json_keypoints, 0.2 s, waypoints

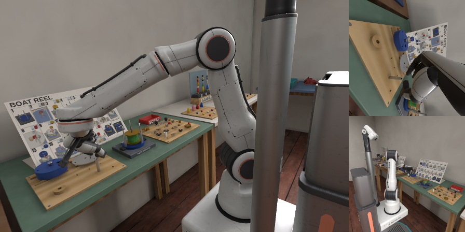R 548 261 74, 19 -59 -78, 96 28 2, 9, tips 24 44 155, 25 88 157, 9 62 105, -14 57 94, -31 56 84. Base. Camera -161 533 426, 66 -69 -30, -74 -67 -8
{"arm": {"points": [524.9, 331.8, 168.3, 533.7, 256.4, 74.2, 561.9, 264.7, 74.8], "thumb": [24.3, 44.4, 155.0], "index": [25.2, 88.4, 157.2], "middle": [8.8, 61.6, 105.2], "ring": [-14.1, 57.4, 93.8], "little": [-30.6, 55.6, 84.3]}, "base": [0.0, 0.0, 0.000]}

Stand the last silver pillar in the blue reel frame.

{"arm": {"points": [531.4, 297.5, 187.3, 533.4, 255.7, 73.8, 561.7, 264.0, 75.1], "thumb": [24.4, 44.6, 154.9], "index": [25.2, 88.2, 157.1], "middle": [8.7, 61.8, 105.5], "little": [-30.3, 55.6, 84.4]}, "base": [-0.1, 0.1, 0.000]}
